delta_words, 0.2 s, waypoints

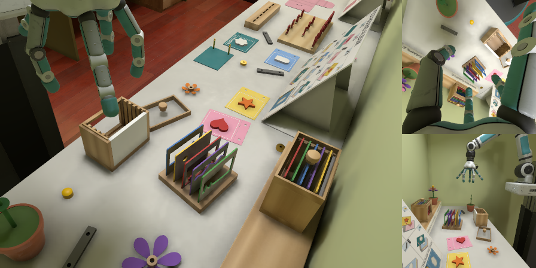R -132 254 377, 0 100 0, 72 0 70, 105, tips 0 -56 153, 113 -37 129, 37 51 152, -37 51 152, -112 -36 130. Camera 593, 7 70 71, 99 -10 0

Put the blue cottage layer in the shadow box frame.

R right 0 tipaway 0 close 39t500530496i500500500m489485499r511485499l500500500
